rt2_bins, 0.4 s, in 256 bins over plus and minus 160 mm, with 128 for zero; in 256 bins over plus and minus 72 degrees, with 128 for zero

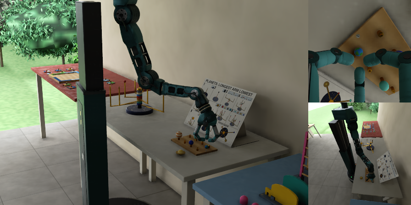R 384 -326 47, 0 0 -100, -46 89 0, 18, tips 0 -19 135, 14 8 134, -14 8 134. Base. Camera -468 -1933 769, 32 90 -28, 94 -34 0

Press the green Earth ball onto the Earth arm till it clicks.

0 128 128 125 128 128 128 207 128 128 128 128 128 128 128 128 128 128 128 128
